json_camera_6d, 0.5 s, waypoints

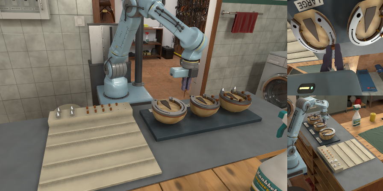R 182 -36 806, -4 90 44, 95 -10 31, 8. Base. Camera 486, 3 -90 -44
{"arm": {"position": [0.182, -0.036, 0.806], "rotation": [-0.321, -0.426, 0.846, 0.946, -0.102, 0.307], "gripper": 0.008}, "base": [0.000, 0.000, 0.000]}

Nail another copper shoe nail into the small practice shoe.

{"arm": {"position": [0.316, -0.024, 0.800], "rotation": [-0.328, -0.417, 0.847, 0.944, -0.107, 0.312], "gripper": 0.000}, "base": [0.000, 0.000, 0.000]}
